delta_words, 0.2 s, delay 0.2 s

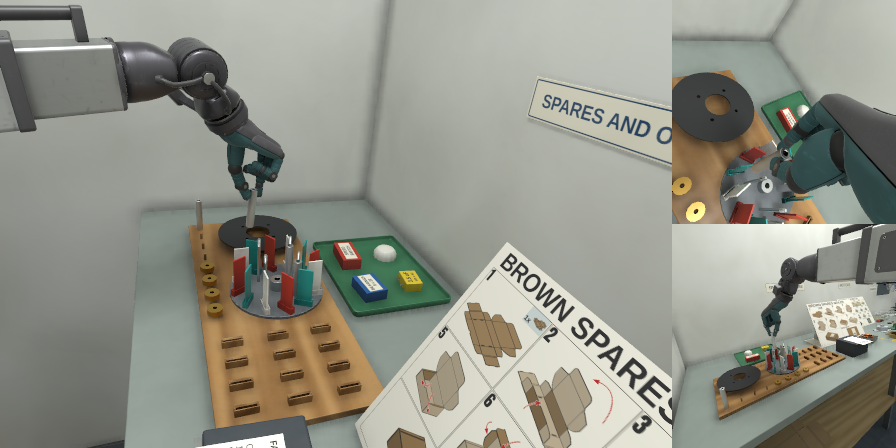R -121 297 717, -4 100 -4, 71 6 70, 0, tips 15 41 121, 16 64 122, 7 33 71, -8 28 64, -17 31 57. Base. Camera 1335, 4 43 90, 100 -9 0

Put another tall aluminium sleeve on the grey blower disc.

R right 17 down 1 near 18 tipaway 0 open 1t501511495i501490498m500500500r500500498l501500502 B500500500
